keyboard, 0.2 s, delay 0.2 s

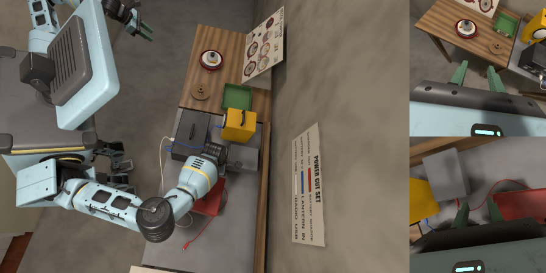R 196 942 237, 37 93 -5, -16 2 -99, 40. L -177 823 865, 71 70 5, 7 0 -100, 45. Base. Camera 1912, 10 92 38, 99 -11 0

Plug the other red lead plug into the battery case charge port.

R> a4 r12 s46 k1 l2
